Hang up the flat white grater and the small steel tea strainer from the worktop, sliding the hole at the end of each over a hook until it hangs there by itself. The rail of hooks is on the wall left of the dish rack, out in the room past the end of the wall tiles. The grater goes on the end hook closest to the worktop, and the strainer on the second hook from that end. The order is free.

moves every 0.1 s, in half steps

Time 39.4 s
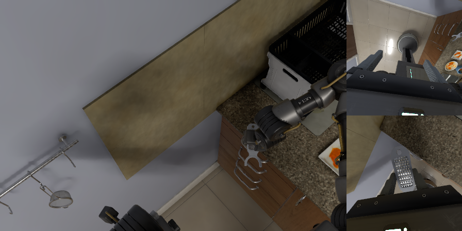C562 R553801385490594533599512497044e609710389 L477696276500600500577500563110e460638214

R398430452510462503500e401422488
R398430452508460503500
R396428451508460503500
R398430452508460503500
R396430449507460505500
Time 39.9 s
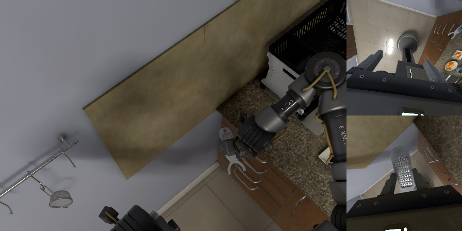C562 R529784374476591534595513529044e588694385 L477696276500600500577500563110e460638214

R396430449507460505500e436448469
R398430450509460505500
R398430452510460503500
R398430450510460503500
R398430450508462503500
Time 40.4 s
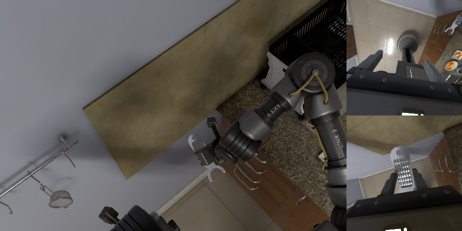C562 R504768362463588531580512559044e573684377 L477696276500600500577500563110e460638214

R398430450507460505500e455464464
R398430450507460505500
R400430450509460505500
R400432448510462503500
R398430448510460503500
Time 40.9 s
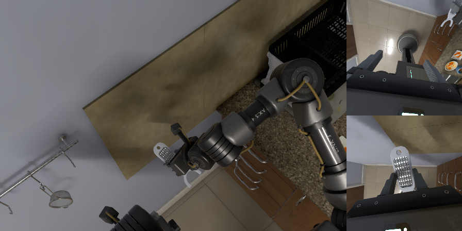C562 R480751350452585523556509582044e562676368 L477696276500600500577500563110e459638214

R398430448507460505500
R398428448507460505500e458478456
R400430450507460505500e454476449
R400430448509460505500
R400430448509460505500
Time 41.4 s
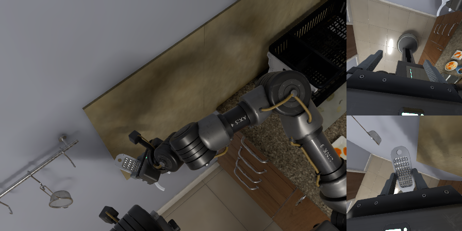C562 R456735338444582511526505596044e552671357 L477696276500600500577500563110e460638214

R400432450509462505500
R406442465508468503500
R412456482506474503500
R425474506504484503500
R436486524
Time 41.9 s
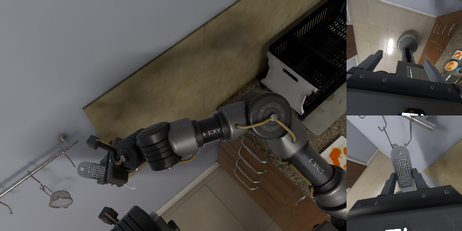C562 R436724332441581503505500600044e539670344 L477696276500600500577500563110e460638214

R454496528
R469498522
R484498512
hold
hold
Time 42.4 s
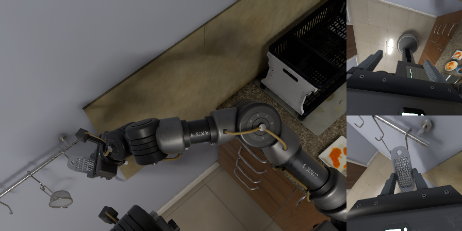C562 R430724336441580503505500600044e534673340 L477696276500600500577500563110e460638214

R502500498
hold
R500502500
R498506502
R496512501500500498500
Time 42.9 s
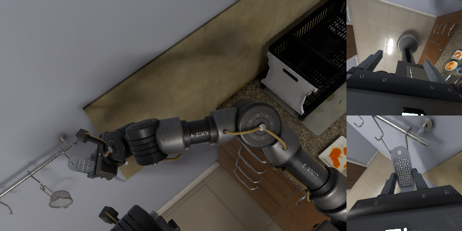C562 R430725336441580503505500600044e534673340 L477696276500600500577500563110e460638214

R494518501
R496520501
R498518502
R500516502
R500516500500500502500
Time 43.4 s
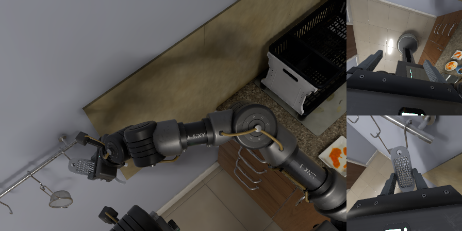C562 R429728336441581503505500600044e532675341 L477696276500600500577500563110e460638214

R500518500499500506500
R498520500501504510500
R496522497502506516500
R492522497503508523500
R490522497504510531500
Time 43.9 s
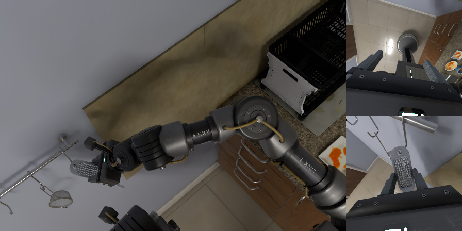C562 R428734336432573507509499600044e534678347 L477696276500600500577500563110e460638214

R488522498503514535500
R488520498505514537500
R486518498505514537500
R484516498507514537500
R482514502509514540500
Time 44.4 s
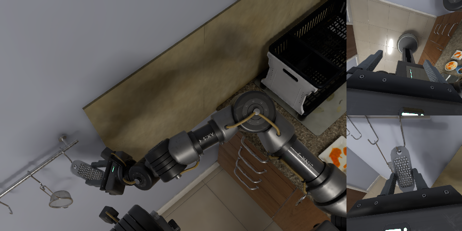C562 R424738336415549518521500598044e536686354 L477696276500600500577500563110e460638214

R481514504511514538500
R481512504511514538500
R481510504511514538500
R481510505511516538500
R481508507513516536500
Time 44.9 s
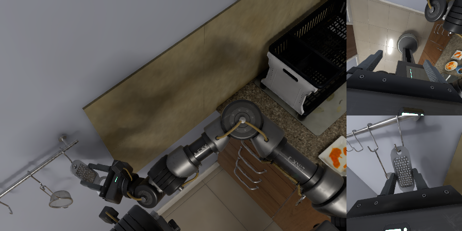C562 R420741337407519532533499594044e531696354 L477696276500600500577500563110e460638214

R478506511515516536500
R480506511515514534500
R481506509513514534500
R485504508512512530500
R489502505509508521500
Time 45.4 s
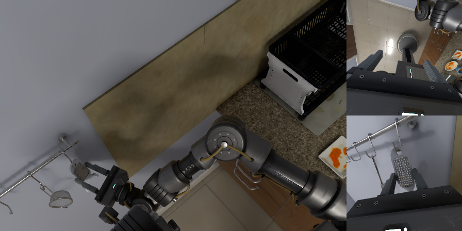C562 R415742339410490543543500590044e522702345 L477696276500600500577500563110e460638214

R494502503506504513500
R498502502501502504500
hold
hold
hold
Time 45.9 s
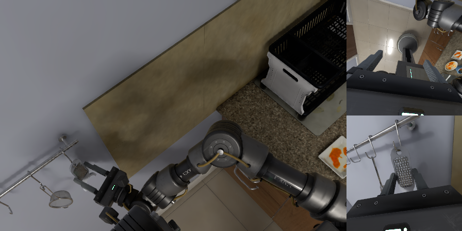C562 R415742340411486544545500589044e520703342 L477696276500600500577500563110e460638214

R500502500500500500525
hold
hold
hold
R504498501
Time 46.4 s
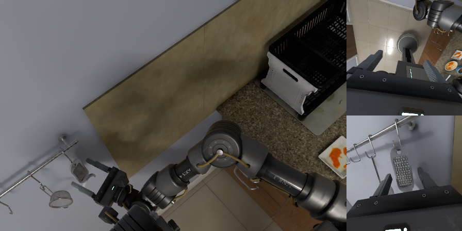C562 R415743340411486544545500589069e520703342 L477696276500600500577500563110e460638214

R513498496
R526498487500500500506
R546496474
R567494467500500500531
R585494457
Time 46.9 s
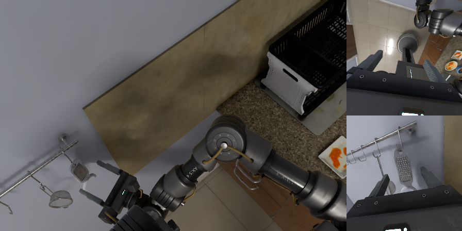C562 R424742335411486544545500590091e522700344 L477696276500600500577500563110e460638214

R591496456500500500526
R578496462
R554498473
R526498485
hold
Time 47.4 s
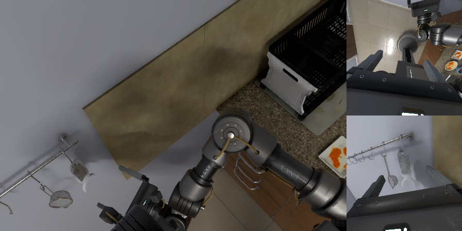C562 R438741328411486544545500590110e526699349 L477696276500600500577500563110e460638214

hold
R500500500
hold
R502500500
hold
hold
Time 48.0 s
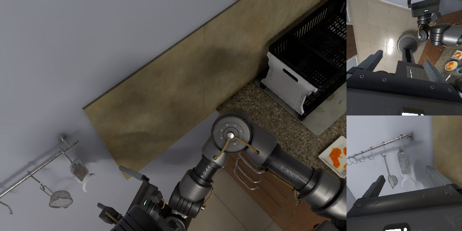C562 R438741328411486544545500590110e526699349 L477696276500600500577500563110e460638214

hold
hold
hold
hold
hold
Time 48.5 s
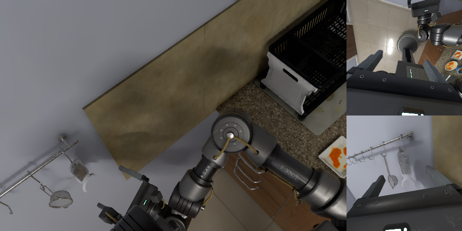C562 R438741328411486544545500590110e526699349 L477696276500600500577500563110e460638214

done
